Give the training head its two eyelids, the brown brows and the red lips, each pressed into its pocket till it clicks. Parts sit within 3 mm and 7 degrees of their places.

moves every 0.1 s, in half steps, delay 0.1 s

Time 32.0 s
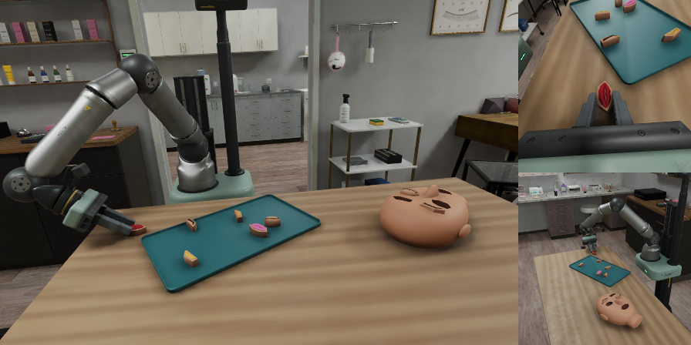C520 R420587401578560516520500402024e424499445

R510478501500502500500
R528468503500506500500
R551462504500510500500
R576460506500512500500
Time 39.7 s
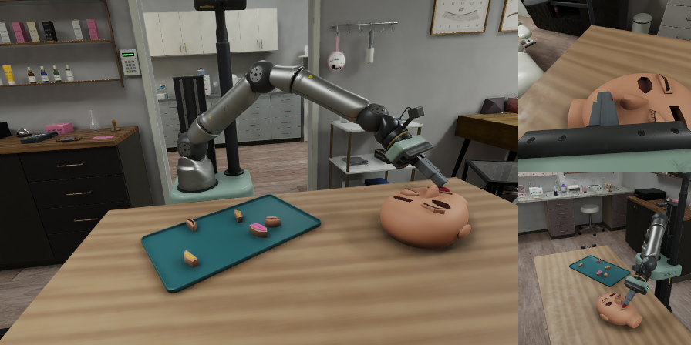C520 R605568401548556432418501443000e506506487

R499564497508502509500
hold
hold
R496526499
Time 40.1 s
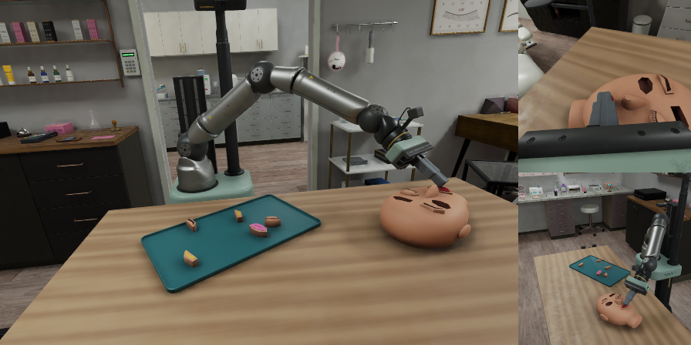C520 R606568401548555432418501443000e506507488

R496492499
R489476496506508506500
R479468500503514503500
R465480503502522501500
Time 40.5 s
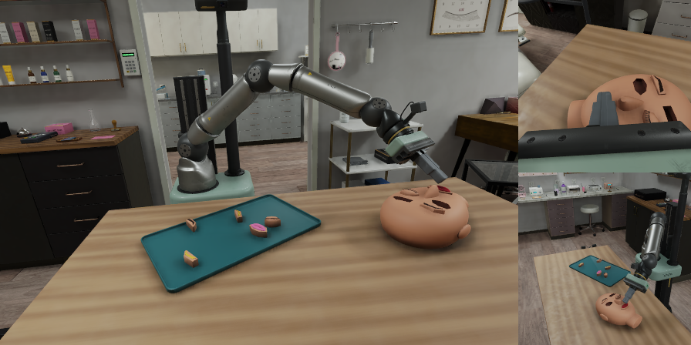C520 R603564401543559432415500447000e504505485

R451488501500530500500
R442492502500536500500e508492540
R441496500500538500500
R443500501500538500500
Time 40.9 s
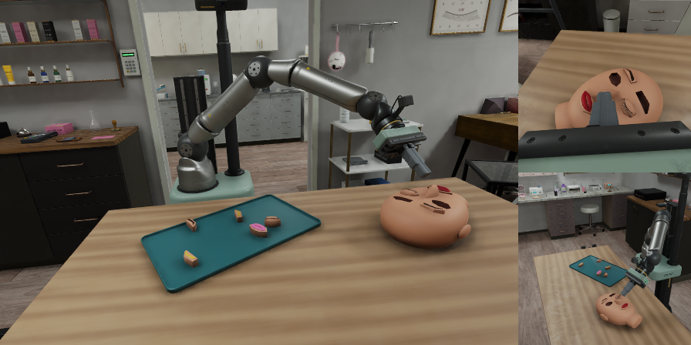C520 R593562401526560424405500468000e504502492

R441502502499538502540
R441504502499538502500
R442504502500538500500
R442504502500536500500
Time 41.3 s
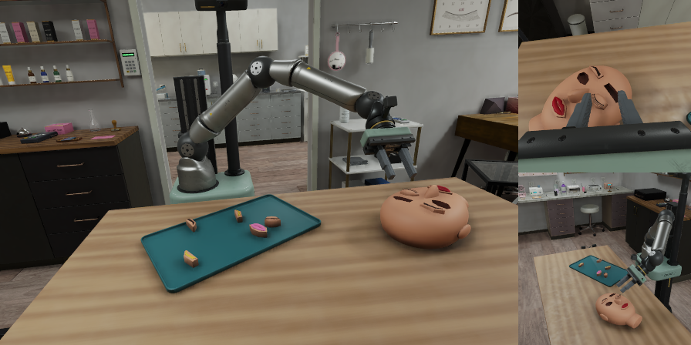C520 R580562401503559420400500496040e505502497

R441506500499536502500
R441506500499538502500
R442508502500538500500
R442508502498538499500
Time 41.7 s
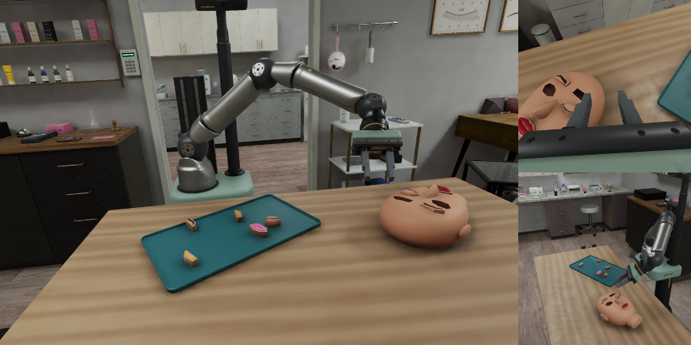C520 R567563402481559422403500524040e507504498

R441508500499538502500
R443508501499536502500
R441508500500536500500
R441508502500538500500
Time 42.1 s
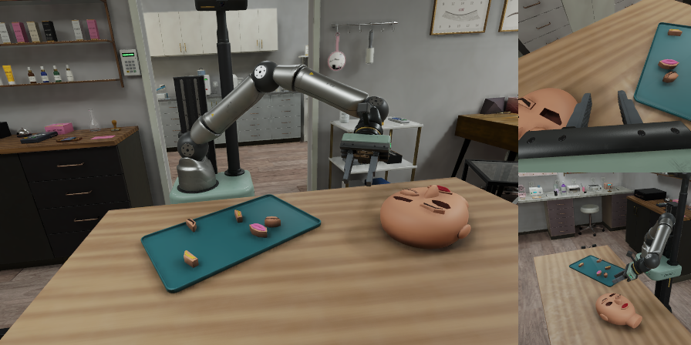C520 R552565402457559431415500553040e509507496

R441508502500538500500e512516489
R442510502499538502500
R442510502499538502500
R441510500500536500500
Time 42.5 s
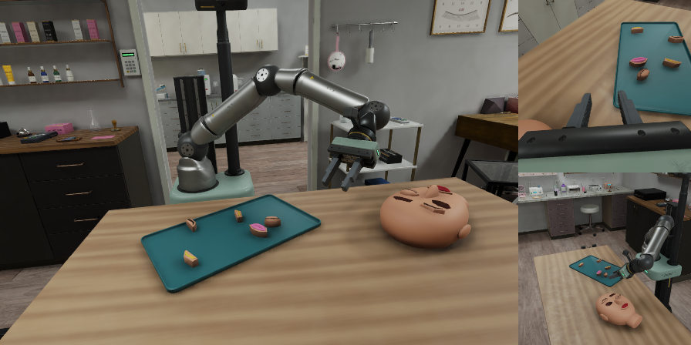C520 R541567403441558444432500573040e510509494

R441510500500536500500
R443512501499538502500
R443514501501538503500
R442512502500536500500
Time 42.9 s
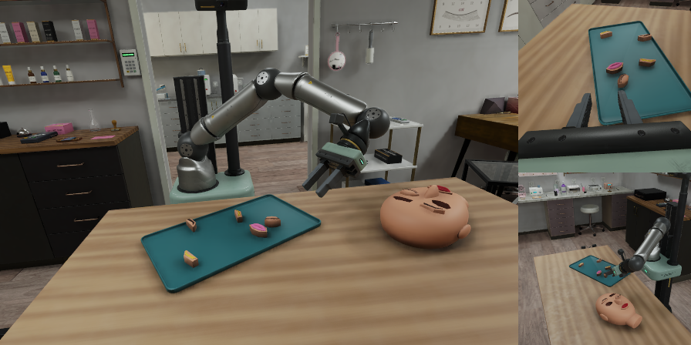C520 R528569403427558463455500589040e511512489

R441512502500536500500
R441514502500538500500
R441516500500538500500
R445516501500536500500
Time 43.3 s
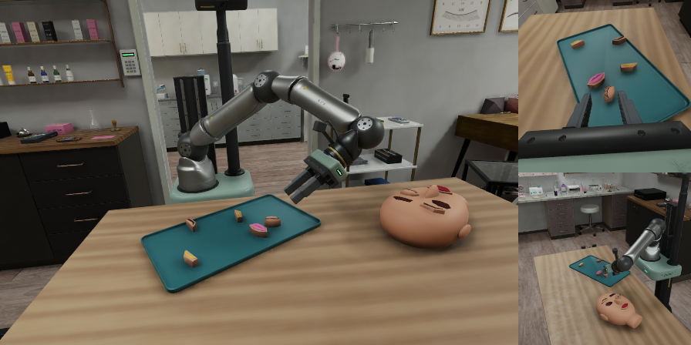C520 R515572403420558485482500598040e510513482

R449518500500532500500
R462520500502524501500
R475516500502516501500e502514486
R487510500499508502500e505510497
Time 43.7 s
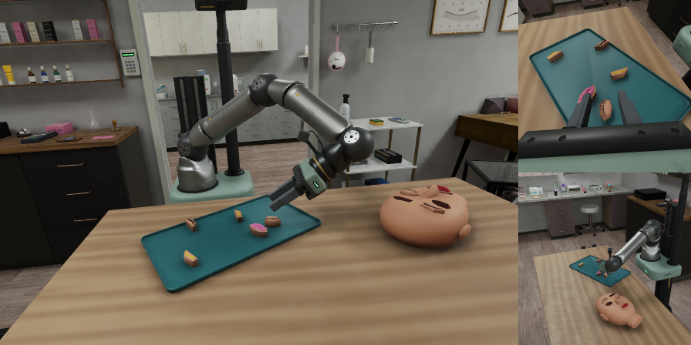C520 R504577403418557504505500600040e508516475

hold
R500500500500500500500
hold
R500502500500498500494
R501514498500494500500
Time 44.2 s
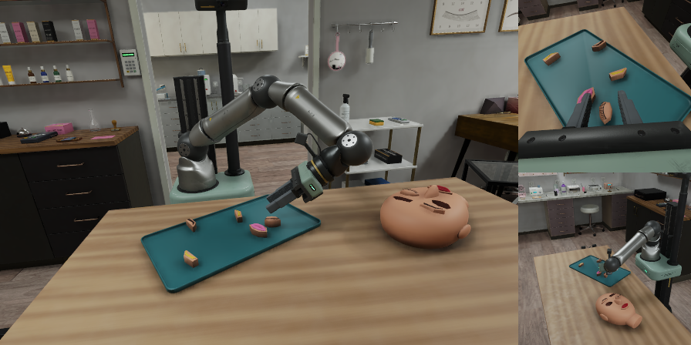C520 R504577403418557505506500600039e508517475

R501526498500488500500
R501536498500490500500
R500538500
R501528498
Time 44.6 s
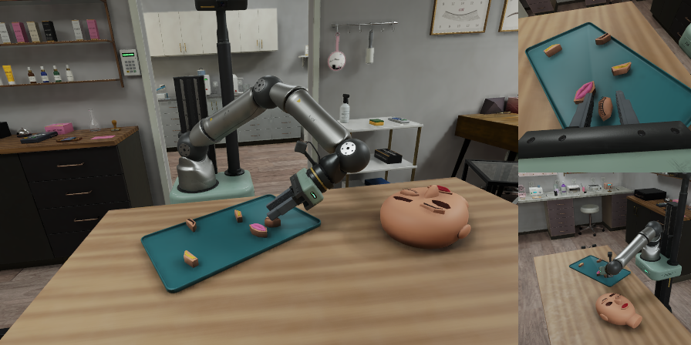C520 R504583403418557500499500600034e509517476

R500514500
hold
hold
R500500500500500500466
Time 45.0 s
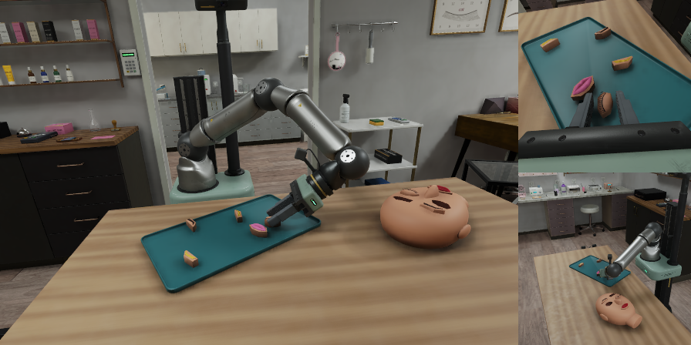C520 R504586403418557499499500600034e510519476

hold
hold
hold
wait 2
R502488501500498500500
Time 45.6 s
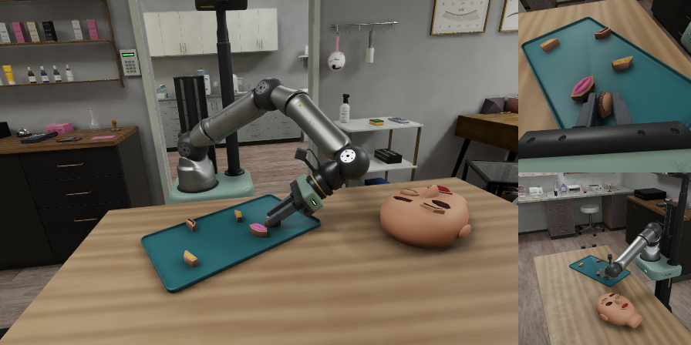C520 R504586403418557499499500600023e510519476

R506476500500496500500
R517466499500488500500
R528460497500478500500
R539460496500470500500
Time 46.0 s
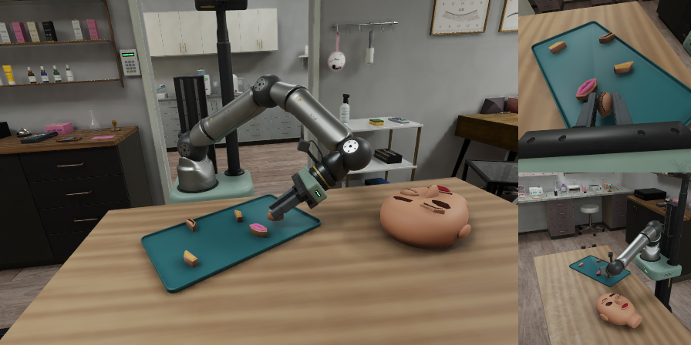C520 R507581403418557494492500600023e509516477

R546464494500466500500
R550470495500464500500
R552472496500462500500
R550478495500462500500e501484536
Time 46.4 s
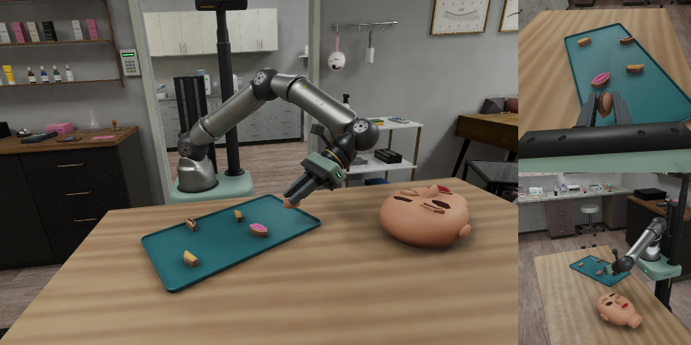C520 R518572401424557470463500593023e509510486

R550480495500462500500
R550482495500462500500
R550484495498462499500
R550484495498464499500
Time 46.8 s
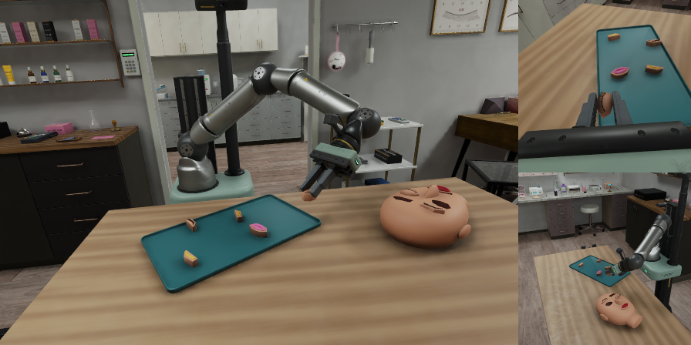C520 R528568400434557452441500581023e508508491

R550486495500464500500
R550488495500462500500
R550488495500462500500
R550488495500462500500
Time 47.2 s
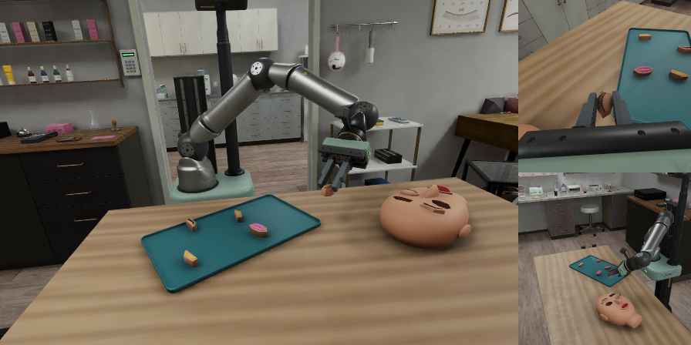C520 R539566399450557435421500561023e506504496

R550490495500462500500
R552490496500462500500
R550490495500462500500
R550492495500464500500
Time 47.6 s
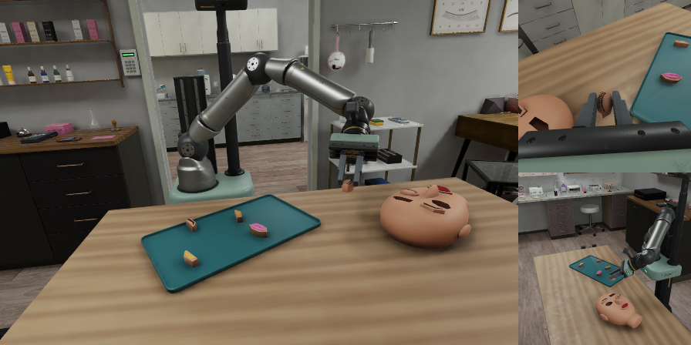C520 R550563398471557423406499535023e503500498

R550492495501464498500
R551492493501462498500e488488505
R548492494500462500500
R549494497500462500500
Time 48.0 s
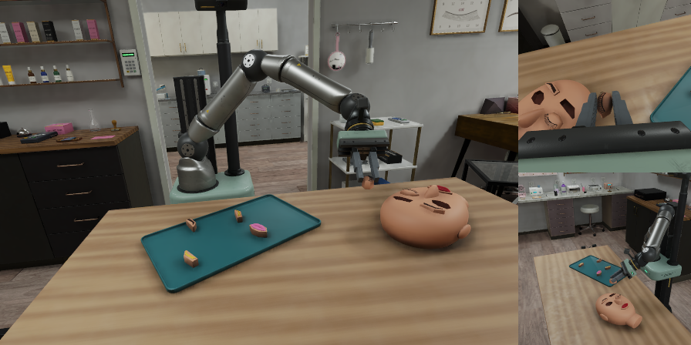C520 R563561397496557418400500504023e500496499

R548494494500462500500
R550494495500462500500
R552494494501462498500
R552496494501462498500
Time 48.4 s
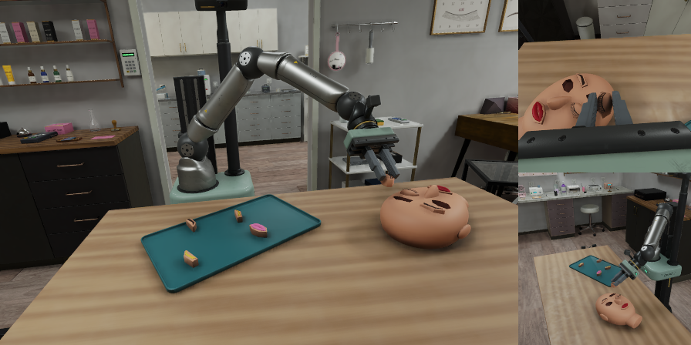C520 R574560396520557421403500475023e497494496

R548496494498464499500
R545500496500464500500
R544502495500466500500
R533502494501474498500
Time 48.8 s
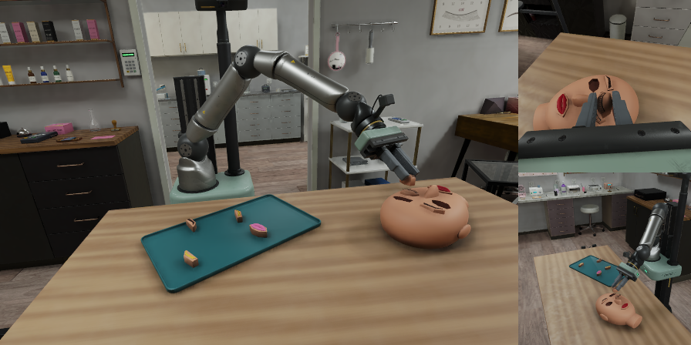C520 R583560395538557428412499453023e495494491

R523504499501484498500
R511502499500492500500
hold
hold
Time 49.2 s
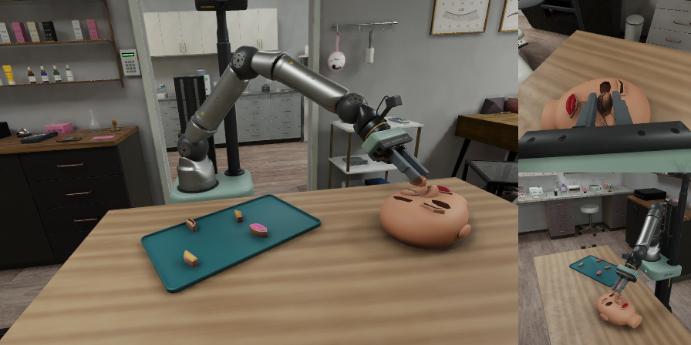C520 R588560394546557432417500444023e494495486

hold
R509506484
R522510465
R531514451
R533514450
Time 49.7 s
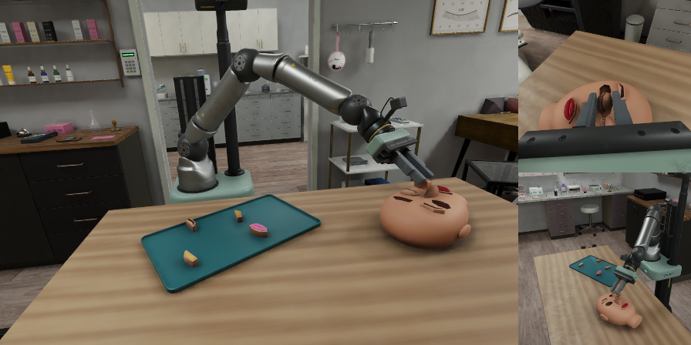C520 R590562391546557432417500444023e495498482

R524520464
R512526483
R505520497
R500516500
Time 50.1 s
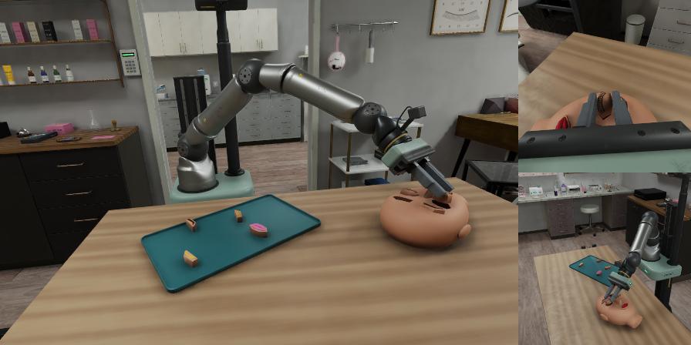C520 R595566383546557432417500444023e499505474

R498514499
R500514500
R500510500500500500500
hold
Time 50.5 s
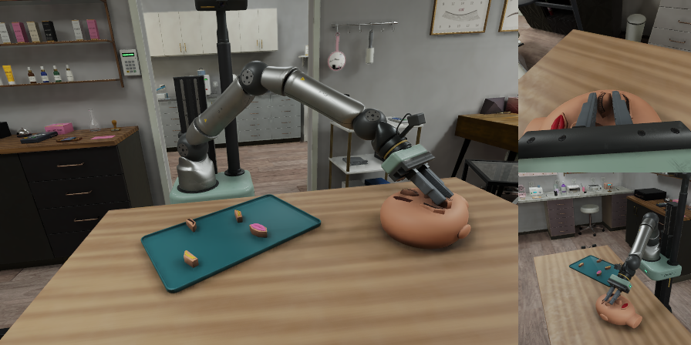C520 R595569383546557432418500443023e500507475

hold
R500500500500500500510
R500500500500500500504
hold
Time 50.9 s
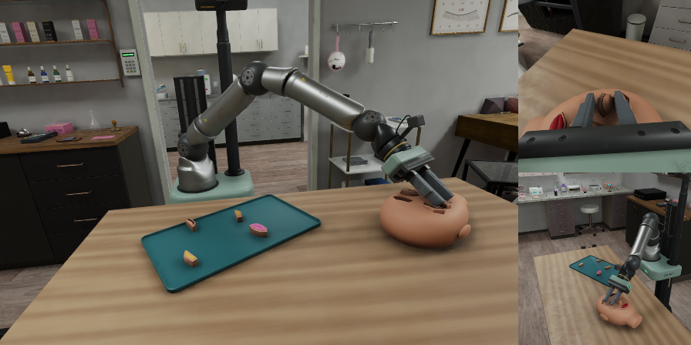C520 R595570383547557432418500443033e500507475

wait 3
R500498500
R500488500
R500478500
R499480504
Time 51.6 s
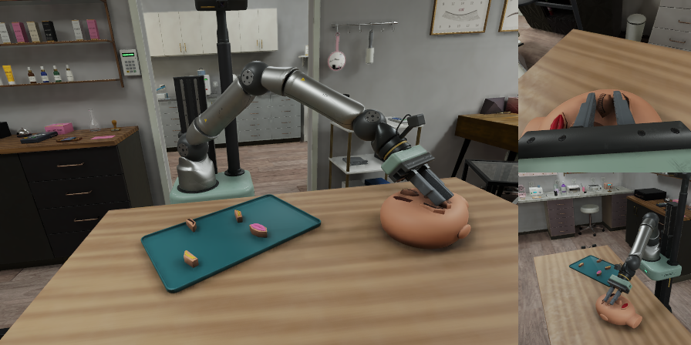C520 R595568383546557432418500443027e500506475

R496490505
hold
hold
R500500500500500500473
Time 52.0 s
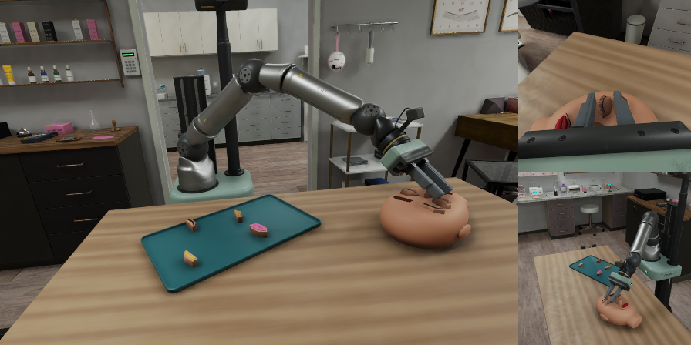C520 R595566383547557432418500443027e499505475

R500500500
hold
hold
R500502500
R500508500
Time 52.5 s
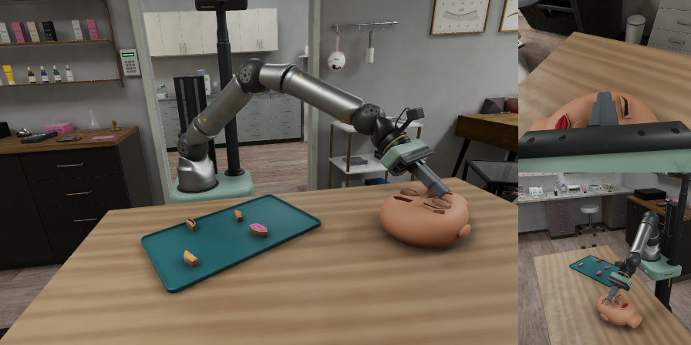C520 R595566383547557432418500443000e499505475

R500516500
R500520500
R502524501
R500534500
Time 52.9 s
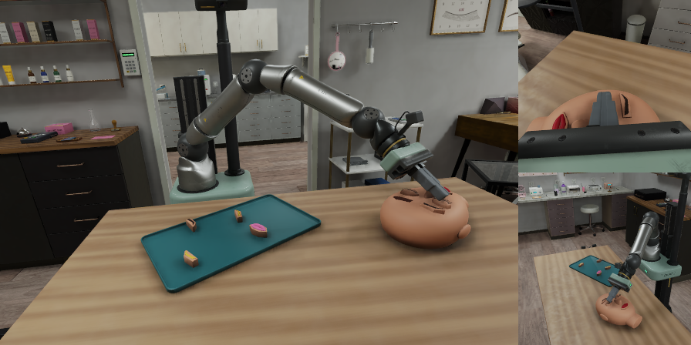C520 R595568383547556432418500443000e500506476

R498544499
R497556501
R499566502
R500568500
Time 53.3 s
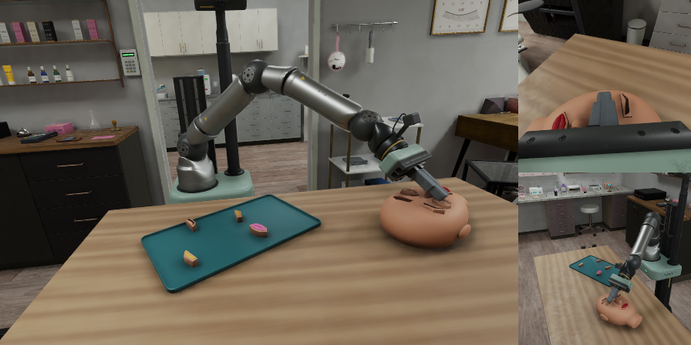C520 R595568384549553431418501443000e502506478

hold
hold
hold
R498528499
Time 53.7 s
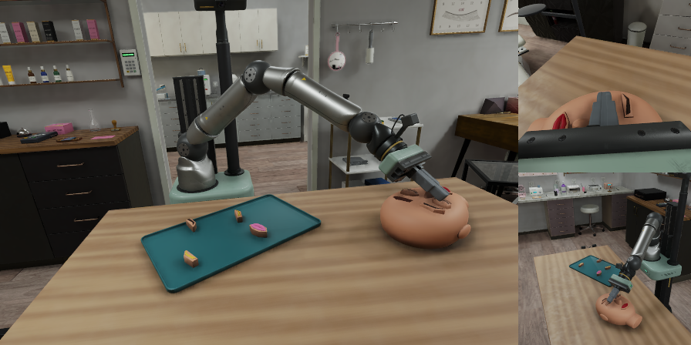C520 R595568384549552430418501443000e503506480

R496492499
R484472497508500507500
R470456503503498503500
R440466510502496501500
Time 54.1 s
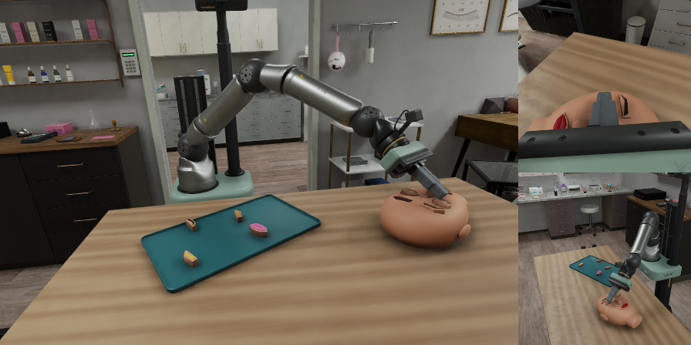C520 R594565383547556432418500443000e498504476

R417476511502494501500
R399482514502494501500
R395490514502496501540
R393496514502500501540
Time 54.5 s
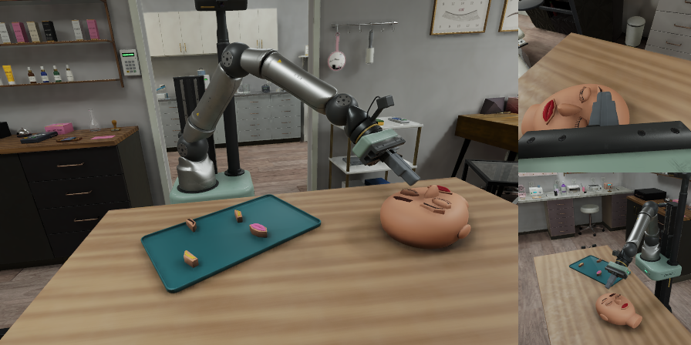C520 R577559386549557434420500440000e485491480

R393500514501502503540
R392504516501506503519
R390506515502510501500
R392508516502516501500
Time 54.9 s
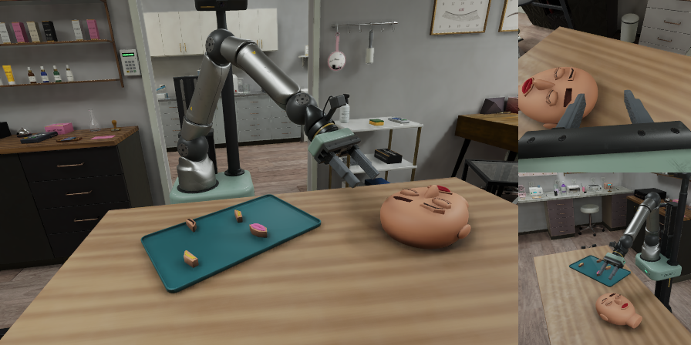C520 R553558389548558434419500441059e474482489

R391508513501520503500
R393510514499526502500
R393510512500532500500
R401508514500536500500
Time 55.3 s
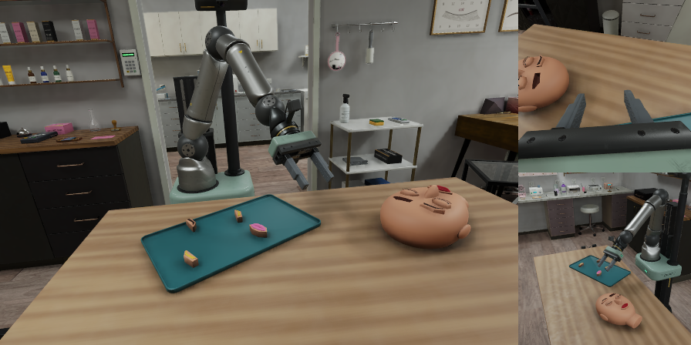C520 R528560392538558428411500454059e473478504

R402510510501538503500
R413510510501538503500
R420510508499540502500
R427510510499540502500
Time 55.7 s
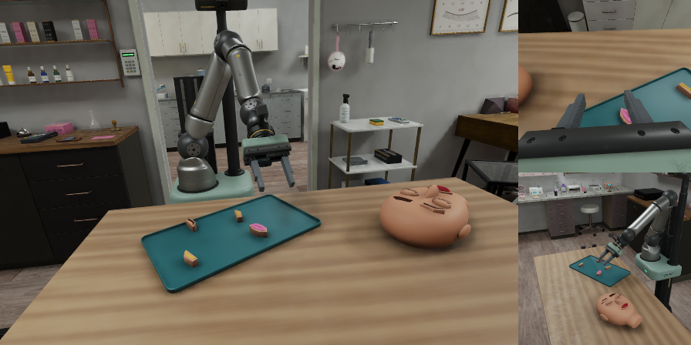C520 R507563395517559421402501479059e478480516

R432510509500538500500e539524529
R432510508500538500500e539526521
R436512509499538502500
R439512508499538502500
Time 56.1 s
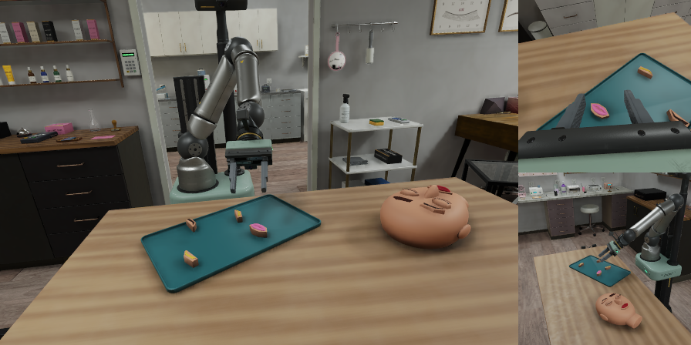C520 R491565397493559420400501509059e486485523

R441512506502538501500
R443512507502538501500
R443512507500538500500
R445514507500538500500
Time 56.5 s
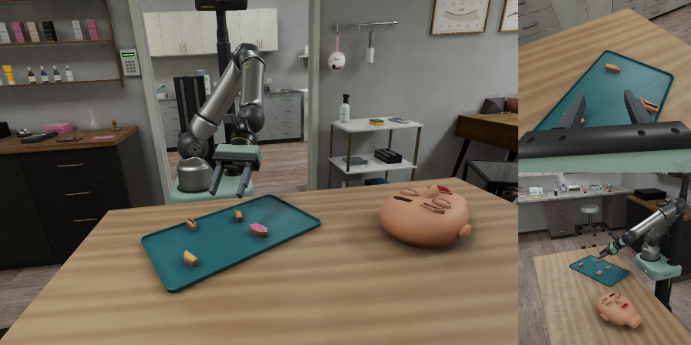C520 R478567399470560425407500537059e493490523

R443514507500538500500
R445516507500538500500
R448518506500536500500
R449520507502536501500
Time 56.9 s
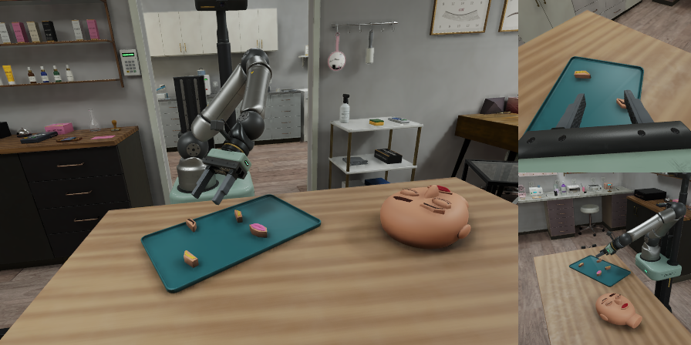C520 R465571401450560437422500562059e500495518

R451522507502534501500e529526463
R465524505500526500500
R478522503500516500500
R489514501500508500500
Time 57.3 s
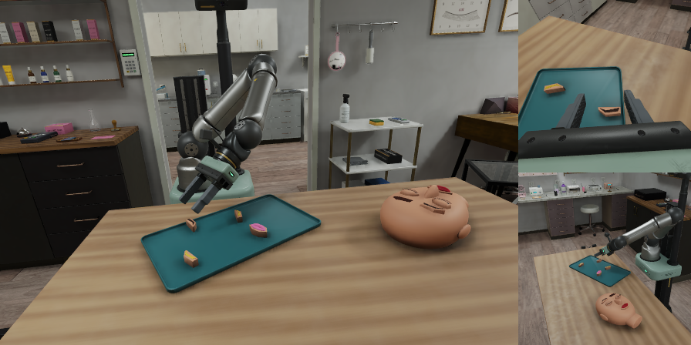C520 R455575402436560451439500579059e506501511

hold
R500500500
hold
R500502500500500500494
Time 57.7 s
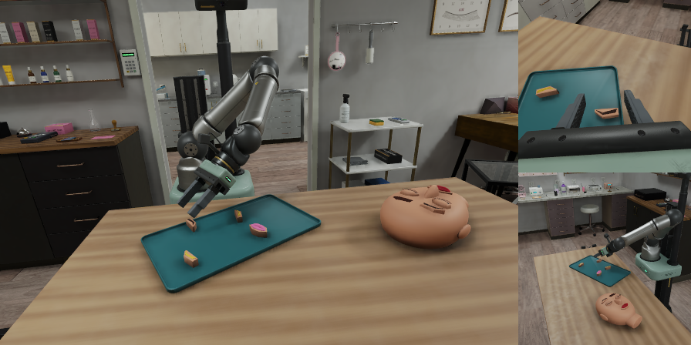C520 R454577402435560454442500582059e507502509

R500518500
R500534500
R500538500
R500532500
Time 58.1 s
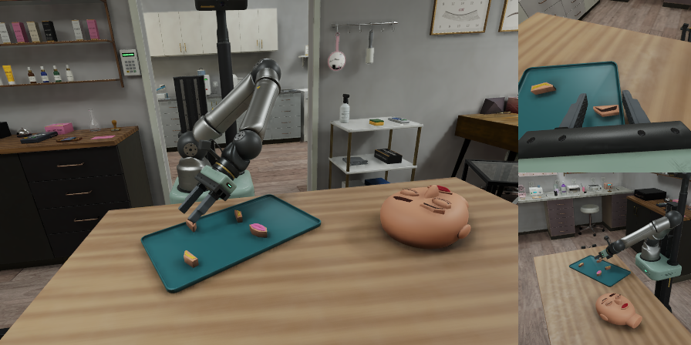C520 R454582402435560454442500582053e509504508

R500522500
R500512500
hold
hold
